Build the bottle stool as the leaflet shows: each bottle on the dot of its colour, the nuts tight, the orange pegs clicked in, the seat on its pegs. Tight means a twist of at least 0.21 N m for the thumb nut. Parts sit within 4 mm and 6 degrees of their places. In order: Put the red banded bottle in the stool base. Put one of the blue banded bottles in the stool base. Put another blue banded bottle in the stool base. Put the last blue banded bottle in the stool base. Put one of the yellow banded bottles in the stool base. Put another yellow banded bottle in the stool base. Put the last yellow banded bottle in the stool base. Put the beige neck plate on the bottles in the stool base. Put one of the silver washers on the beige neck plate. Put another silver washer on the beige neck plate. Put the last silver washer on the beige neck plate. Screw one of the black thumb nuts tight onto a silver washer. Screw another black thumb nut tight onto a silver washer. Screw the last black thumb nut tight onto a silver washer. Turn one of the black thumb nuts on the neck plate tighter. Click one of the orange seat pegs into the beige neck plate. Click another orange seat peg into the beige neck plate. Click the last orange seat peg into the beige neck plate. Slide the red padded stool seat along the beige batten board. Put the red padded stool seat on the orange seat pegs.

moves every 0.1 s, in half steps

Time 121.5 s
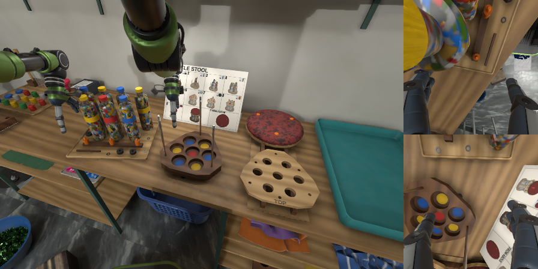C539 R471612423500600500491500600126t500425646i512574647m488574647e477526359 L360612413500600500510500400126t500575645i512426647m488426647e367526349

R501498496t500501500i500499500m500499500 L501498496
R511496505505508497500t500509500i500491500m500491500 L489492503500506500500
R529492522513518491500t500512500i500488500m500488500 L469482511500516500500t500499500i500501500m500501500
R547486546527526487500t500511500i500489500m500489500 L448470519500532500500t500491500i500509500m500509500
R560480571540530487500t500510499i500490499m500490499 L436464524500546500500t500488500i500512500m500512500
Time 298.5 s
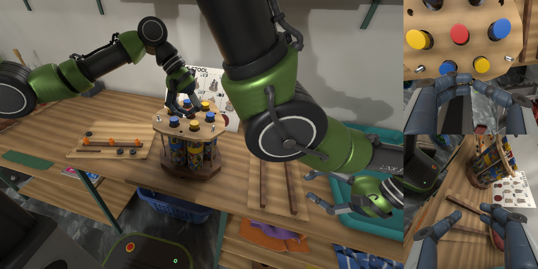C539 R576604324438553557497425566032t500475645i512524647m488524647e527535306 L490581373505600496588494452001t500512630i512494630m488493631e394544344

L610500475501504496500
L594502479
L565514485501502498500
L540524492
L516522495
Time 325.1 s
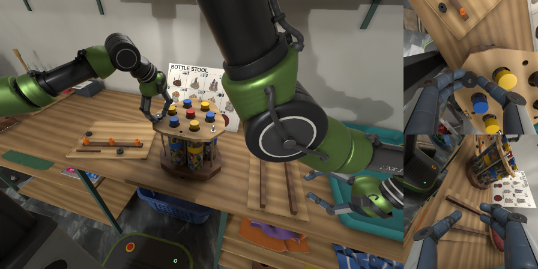C539 R576604324438553558497425566032t500475645i512524647m488524647e527535306 L463589386500600499574501567021t500520644i512482646m488481646e375546333

Lt500502500i500497500m500497500
L498498499501502498500
hold
hold
L496500499500458500500
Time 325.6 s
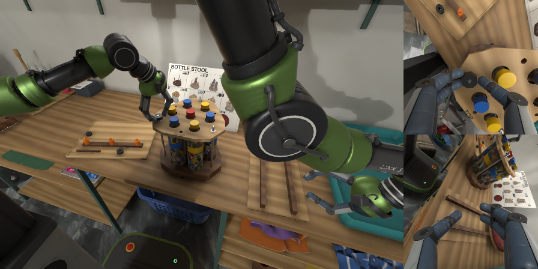C539 R576604324438553557497425566032t500475645i512524647m488524647e528535306 L463589386500600500576500565026t500522644i512479646m488478646e374546333

L496500499500414500500
L498500499500384500500t500501500i500498500m500499500
L499498502502376501500
L497498501502374501500
L497498501502374501500m500499500
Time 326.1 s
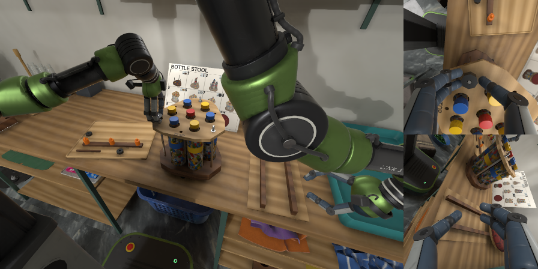C539 R576604324438553558497425566032t500475645i512524647m488524647e528535306 L462589386500600499508501600028t500522644i512477646m488477646e381546336

L498498499500374500500t500502501i500499500m500499500
L496498499499380502500t500500502i500502501m500503501
L497498497499414502500t500498502i500503501
L497498497499462502500t500497501m500504501
L499498497499528502500t500499500i500501500m500501500
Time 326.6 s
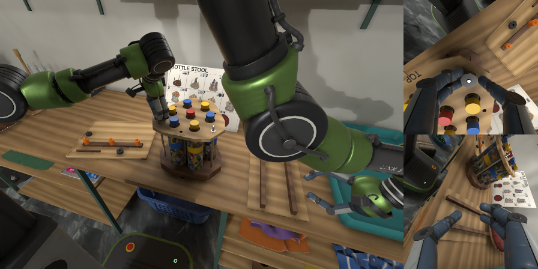C539 R576604324438553557497425566032t500475645i512524647m488524647e527535306 L462589386501600500439500579026t500522646i512479647m488479647e393545341

L498498499500580500500t500493497i500505498m500506498
L498498499500612500500t500486494i500511496m500512495
L496500499500622500500t500481491i500516494m500515494
L496498499501626498500t500481491i500518493m500516494
L496498499501628498500t500479490i500520492m500517493
